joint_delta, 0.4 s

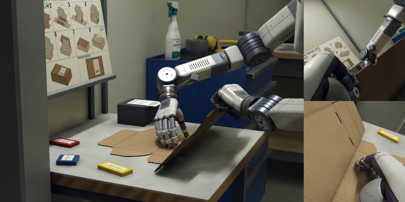R joints 47 16 -68 57 101 -71 -62, 470 -12 18, -41 7 -91, -2 100 8, 96, tips 16 -13 122, 21 106 124, 4 106 126, -13 107 121, -28 104 102. L joints -36 39 -28 128 42 13 -31, 312 76 150, 62 -48 -62, -49 38 -79, 0, tips 21 -44 80, 17 -48 125, 6 -43 74, -10 -41 66, -22 -39 59. Torso joints 802. Base. Camera -64 1410 477, 40 -89 -22, -91 -41 1

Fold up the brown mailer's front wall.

R494493500479503497485500t495503500i500500501m500499500r497499501l500500500 L608440567510539341530500t500501500i499496501m500500500l500500500 B500500500
